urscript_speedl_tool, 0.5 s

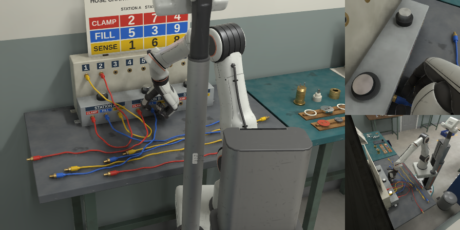R -69 894 1621, -53 83 16, 83 46 31, 8, tips 24 45 154, 25 88 157, 9 62 105, -14 57 94, -30 56 84. Base. Camera 926, 1 49 87, 100 -2 0

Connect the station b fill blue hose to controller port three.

speedl(in_tool([-0.065, -0.091, -0.082, 0.00, -0.12, -0.26]), a=5)
rq_move(237)
set_thumb([0.001, -0.003, 0.000])
set_index([0.001, 0.002, 0.001])
set_middle([0.000, 0.000, 0.000])
set_ring([0.000, 0.000, 0.000])
set_little([0.000, 0.000, 0.000])
set_base([0.000, 0.000, 0.000])
